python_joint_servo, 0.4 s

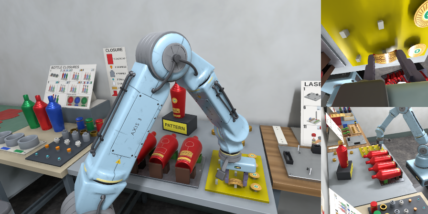R joints 46 27 3 117 -13 41 -50, 380 -307 28, 1 -1 -100, -3 -100 1, 45. Torso joints 375. Base. Camera -189 -294 500, 88 33 -34, 32 -94 -8
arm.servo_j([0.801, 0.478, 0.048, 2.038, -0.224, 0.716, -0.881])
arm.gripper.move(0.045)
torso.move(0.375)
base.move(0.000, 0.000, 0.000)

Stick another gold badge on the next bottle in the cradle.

arm.servo_j([0.718, 0.318, 0.071, 2.071, -0.236, 0.852, -0.832])
arm.gripper.move(0.035)
